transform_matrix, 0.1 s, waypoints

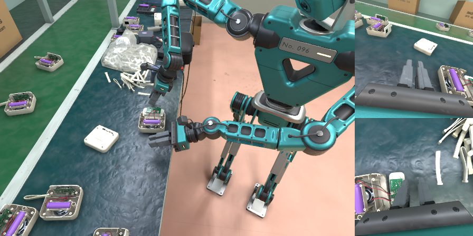R 251 -480 792, 21 -35 -91, -86 -50 0, 23. L 459 -333 826, 50 -80 -32, -85 -53 0, 13. Camera 845 -26 1464, -60 -33 -73, -50 86 2
right matrix: 0.458 -0.864 0.208 0.251 -0.788 -0.503 -0.355 -0.480 0.411 -0.001 -0.912 0.792; gripper: 0.023
left matrix: 0.170 -0.849 0.501 0.459 -0.274 -0.529 -0.803 -0.333 0.947 -0.001 -0.323 0.826; gripper: 0.013

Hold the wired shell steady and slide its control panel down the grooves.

right matrix: 0.455 -0.867 0.205 0.261 -0.791 -0.499 -0.355 -0.473 0.410 0.000 -0.912 0.781
left matrix: 0.157 -0.852 0.500 0.459 -0.275 -0.524 -0.806 -0.332 0.948 -0.011 -0.317 0.826
